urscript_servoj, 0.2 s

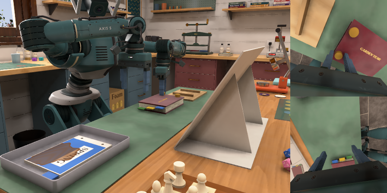R joints 103 55 -92 112 101 -96 -32, 417 -232 122, 0 1 -100, -100 1 0, 80. L joints 85 26 -84 110 87 -95 -81, 390 52 47, 1 0 -100, 26 -97 0, 33. Torso joints 257. Base. Camera 871 -941 291, -49 84 -23, 86 50 1
servoj([1.8017, 0.9625, -1.5989, 1.9481, 1.7604, -1.6680, -0.5660]) # right
rq_move(69) # right
servoj([1.4919, 0.4546, -1.4741, 1.9235, 1.5193, -1.6507, -1.4190]) # left
rq_move(179) # left
set_torso([0.257])
set_base([0.000, 0.000, 0.0000])

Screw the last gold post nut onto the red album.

servoj([1.5217, 0.4542, -1.4451, 1.9237, 1.5584, -1.6807, -1.4202]) # left
rq_move(167) # left
set_base([0.000, 0.000, 0.0001])
